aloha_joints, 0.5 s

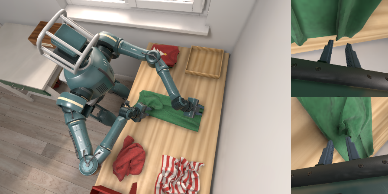R joints 83 50 -93 132 -118 57 -73, 388 -61 52, 33 46 -82, 20 82 54, 30. L joints 87 -2 -102 47 -127 71 -128, 694 41 47, 61 27 -74, 2 93 36, 30. Torso joints 277. Base. Camera 634 -365 1045, -27 36 -89, 93 34 -14
[1.521, -0.043, -1.772, 0.819, -2.217, 1.239, -2.232, 0.28, 1.443, 0.865, -1.626, 2.310, -2.065, 0.997, -1.276, 0.28, 0.277, 0.000, 0.000, 0.000]

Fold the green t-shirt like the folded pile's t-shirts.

[1.542, 0.012, -1.695, 0.859, -2.171, 1.275, -2.059, 0.30, 1.531, 0.820, -1.573, 2.232, -1.881, 1.135, -1.216, 0.30, 0.277, 0.000, 0.000, 0.000]
